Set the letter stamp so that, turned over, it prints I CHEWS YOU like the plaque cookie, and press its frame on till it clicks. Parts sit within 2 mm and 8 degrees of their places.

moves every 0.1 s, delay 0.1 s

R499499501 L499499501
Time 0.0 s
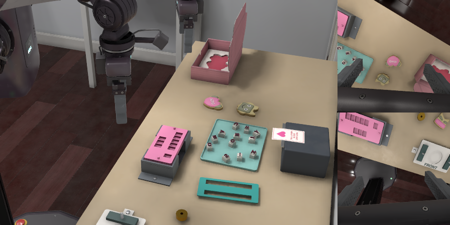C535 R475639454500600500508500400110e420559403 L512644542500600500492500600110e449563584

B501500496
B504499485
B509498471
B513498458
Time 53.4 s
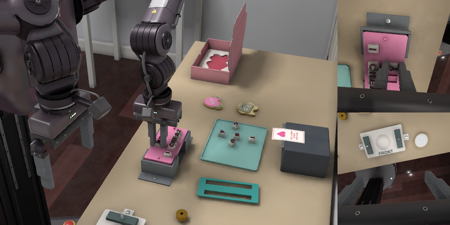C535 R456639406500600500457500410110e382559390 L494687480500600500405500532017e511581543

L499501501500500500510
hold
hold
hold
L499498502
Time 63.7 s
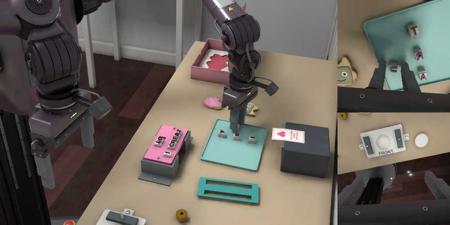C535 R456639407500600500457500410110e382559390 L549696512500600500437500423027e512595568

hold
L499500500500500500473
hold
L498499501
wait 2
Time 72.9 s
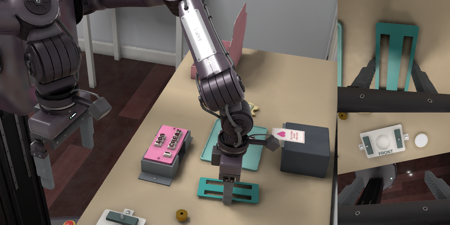C535 R456639406500600500457500410110e382559390 L536698450500600500482500402063e508597513

hold
L499488502500498500500
L497475503500495500500
L489463510499482500500
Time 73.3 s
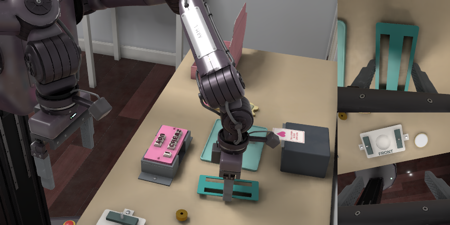C535 R456639406500600500457500410110e382559390 L536695450500600500484500401063e508596513

L479458520500467500500
L469464530500458500500
L460477537500454500500e510493543
L457488539500454501500e508499541
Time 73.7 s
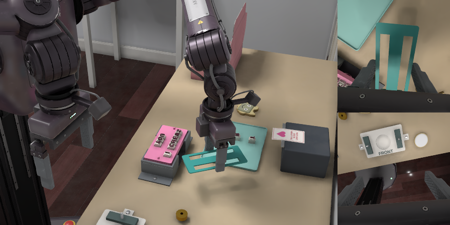C535 R456639406500600500457500410110e382559390 L526679460501600499535499406063e511588527

L457494539500455501500e503495536
L457499539501456501500e498486530
L458502538501458501500e497488527
L468507529500471501500e498494519
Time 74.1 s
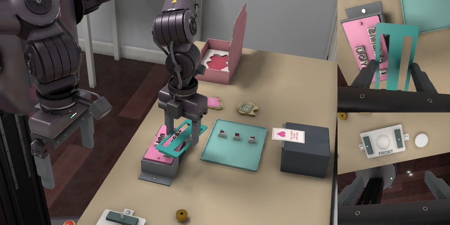C535 R456639406500600500457500410110e382559390 L507677476501600500586499450063e512584545

L480512518500486501500e500499509
L491509508
L497504502
hold
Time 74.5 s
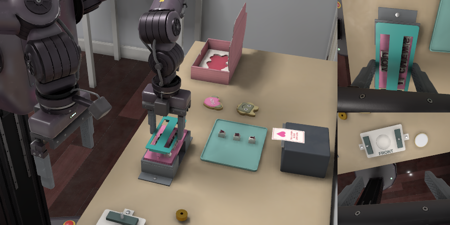C535 R456639406500600500457500410110e382559390 L499681482500600500595500468063e512583550

hold
L499504501
L499509501
L500509500
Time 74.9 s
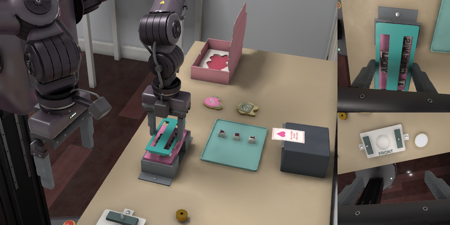C535 R456639406500600500457500410110e382559390 L499682482500600500595500468063e512584550

L500506500
L499504501
L499503501
L499503501
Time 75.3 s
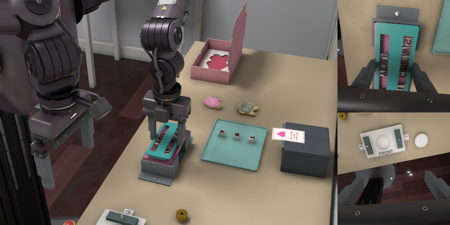C535 R456639406500600500457500410110e382559390 L499685482500600500595500468063e513586549

L499504501
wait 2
L499502501500500500510
L499502501500500499507
hold
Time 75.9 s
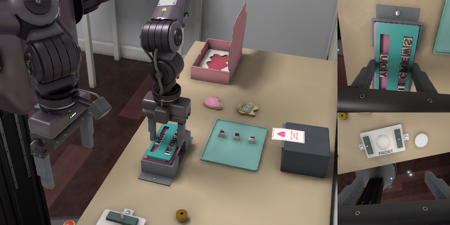C535 R456639406500600500457500410110e382559390 L499686482500600500595500468063e513586548

hold
hold
hold
L499497502
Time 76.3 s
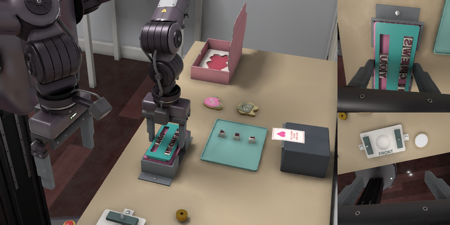C535 R456639406500600500457500410110e382559390 L499687482500600500595500468070e513586548

L500492502
L500491502500500501500
L499494501
L500496501
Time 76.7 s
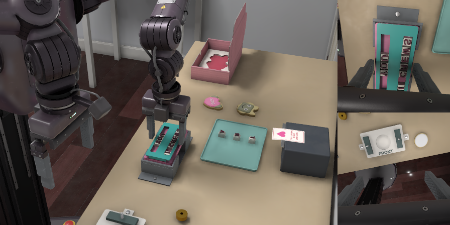C535 R456639406500600500457500410110e382559390 L499684482500600500595500468070e513585549

hold
L499499501
L499500501500500500484
hold
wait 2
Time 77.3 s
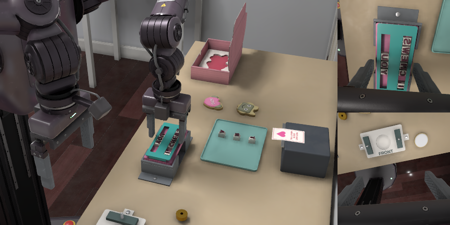C535 R456639406500600500457500410110e382559390 L499683482500600500595500468070e512585549

hold
hold
hold
L499502501
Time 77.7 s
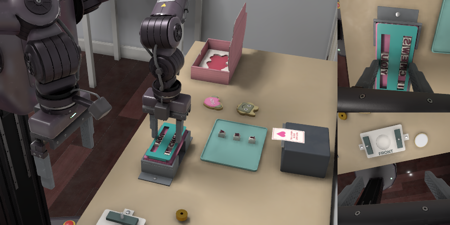C535 R456639406500600500457500410110e382559390 L499684482500600500595500468054e512585549

L499505501
L499507501
L500508501
L500511501
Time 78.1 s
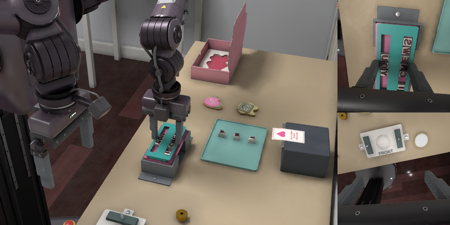C535 R456639407500600500457500410110e382559390 L499685482500600500595500468054e513586549

L500514501
hold
hold
L499517501
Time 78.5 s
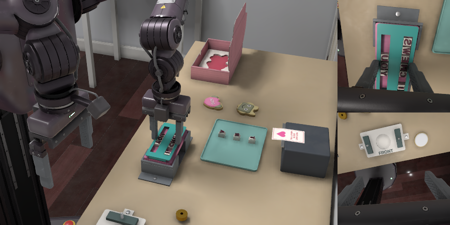C535 R455639407500600500457500410110e383559390 L499685482500600500595500468054e513586549

L499519501
Le502507495
hold
L501500500
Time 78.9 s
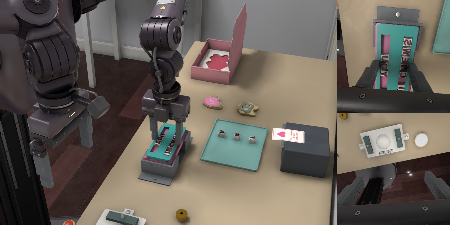C535 R455639407500600500457500410110e383559390 L499685482500600500595500468054e513586548

hold
R500499501
hold
hold
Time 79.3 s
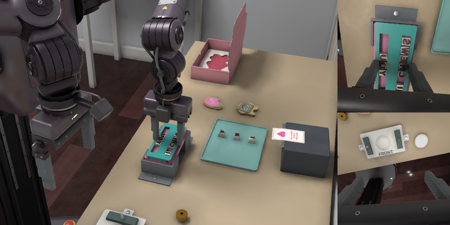C535 R456639406500600500457500410110e383559390 L500685482500600500595500468054e513586548

L496503501
hold
L497501501500500500500
L498499502500500500517
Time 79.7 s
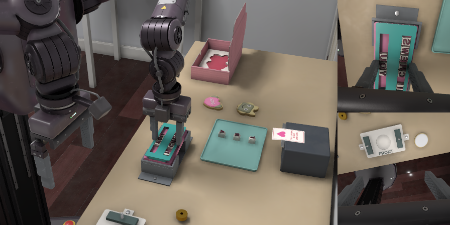C535 R456639407500600500457500410110e382559390 L500685482500600500595500468054e513586548

L498498502
hold
hold
hold
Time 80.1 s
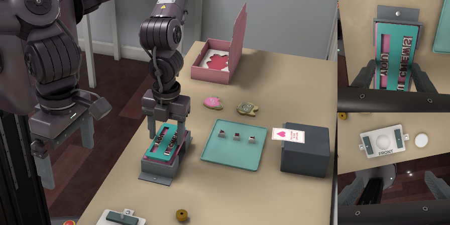C535 R456639406500600500457500410110e382559390 L499684482500600500595500468070e513585549

hold
L500500501
L499503501
L499505501
L499505501
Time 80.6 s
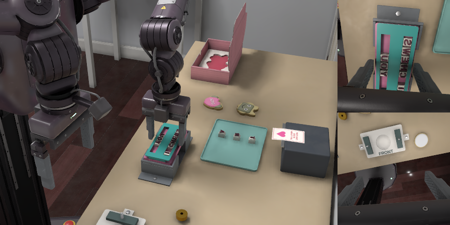C535 R456639406500600500457500410110e382559390 L499685482500600500595500468071e513586549

hold
L500501501
L500500501500500500460
L499500501500500500460
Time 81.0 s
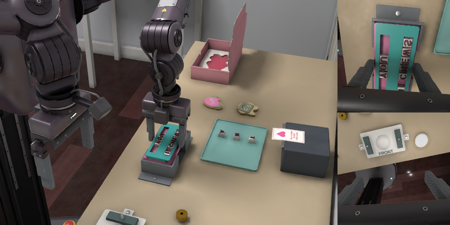C535 R456639406500600500457500410110e382559390 L499686482500600500595500468071e513587548

L499500501500500500460
hold
L499499501499500500490
L499499501499500500490
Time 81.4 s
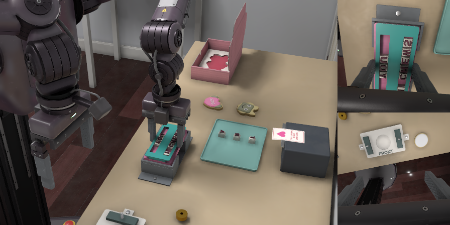C535 R456639406500600500457500410110e382559390 L499687482500600500595500468063e513587548

L499499501500500500490
L499498501
L499497501
hold
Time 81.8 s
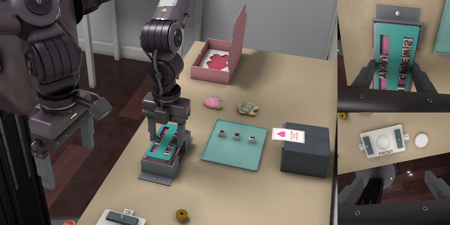C535 R456639406500600500457500410110e382559390 L499686482500600500595500468063e513587548

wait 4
L499500501
L499502501500500500510
L499501501500500500508
hold
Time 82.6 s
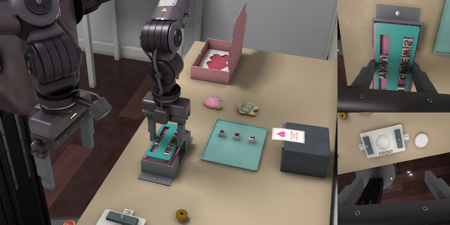C535 R456639406500600500457500410110e382559390 L499686482500600500595500468063e513587548

hold
hold
hold
L500499501
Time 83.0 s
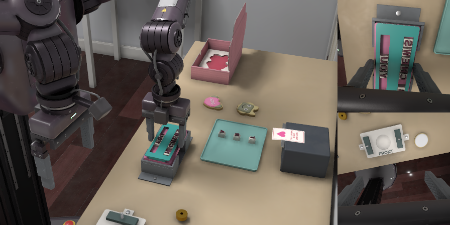C535 R456639406500600500457500410110e382559390 L499686482500600500595500468071e513587548

L500493501
L500485501500500500539
L499473502
L499463502e492480508
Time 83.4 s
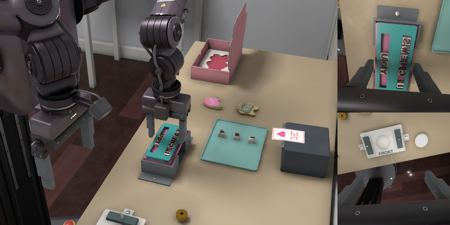C535 R456639406500600500457500410110e382559390 L499682482500600500595500468071e513585549

L499455501e487469509
L499453501e481463507
L499459501e481467506
L499470501e487479504
